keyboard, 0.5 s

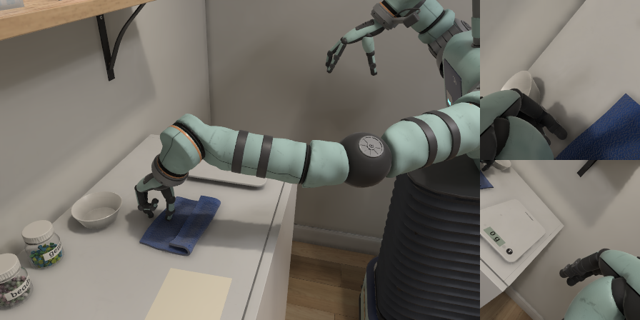R 260 245 839, 0 100 0, -96 0 26, 81, tips 13 -10 103, 18 89 104, 3 90 105. L -163 457 570, 7 100 -2, 95 -7 -31, 16, tips 12 -20 104, 13 -59 105, 5 -37 62. Camera 1270, 0 50 86, 100 0 0

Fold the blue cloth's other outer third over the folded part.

L> a1 r1 w1 x15 thumb 1 -12 -2 index 2 13 -2 middle 0 0 -2
